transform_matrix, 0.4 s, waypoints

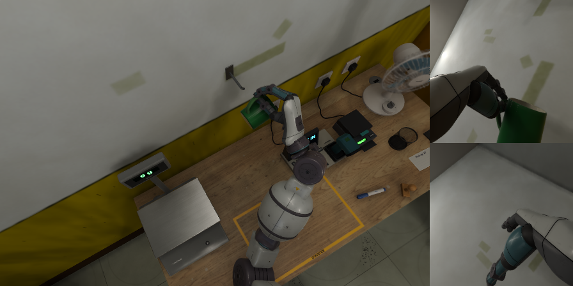R 759 -158 970, 31 94 17, 88 -35 33, 119, tips 21 -14 152, 30 130 154, 6 130 155. L 732 377 592, 64 75 -20, -48 18 -86, 1, tips 23 -47 153, 33 -69 155, 6 -67 153. Camera 283 443 1240, 41 10 -91, 4 -99 -9
right matrix: -0.367 0.877 0.310 0.759 -0.049 -0.351 0.935 -0.158 0.929 0.328 0.172 0.970; gripper: 0.119; thumb: 0.021 -0.014 0.152; index: 0.030 0.130 0.154; middle: 0.006 0.130 0.155
left matrix: 0.604 -0.481 0.635 0.732 -0.640 0.182 0.746 0.377 -0.475 -0.857 -0.198 0.592; gripper: 0.001; thumb: 0.023 -0.047 0.153; index: 0.033 -0.069 0.155; middle: 0.006 -0.067 0.153

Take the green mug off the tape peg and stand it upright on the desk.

right matrix: -0.367 0.877 0.310 0.758 -0.049 -0.351 0.935 -0.158 0.929 0.328 0.172 0.970
left matrix: 0.421 -0.470 0.776 0.709 -0.894 -0.074 0.441 0.354 -0.150 -0.880 -0.451 0.464; gripper: 0.000; thumb: 0.025 -0.074 0.142; index: 0.029 -0.049 0.146; middle: 0.006 -0.061 0.150
